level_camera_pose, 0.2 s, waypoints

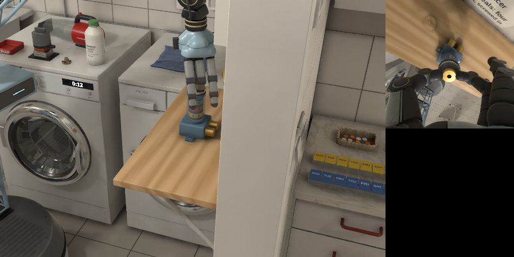R 28 673 1299, 4 100 0, 17 -1 -98, 24, tips 0 -26 157, 30 95 176, 0 21 159, -30 95 176. Base. Camera 1799, 1 53 85, 100 -2 0
R507668575504600500517499402024t500500500i500500500m500500500r500500500 B500500500

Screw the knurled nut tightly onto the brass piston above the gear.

R507668575500600500483500402008t500506497m500488495
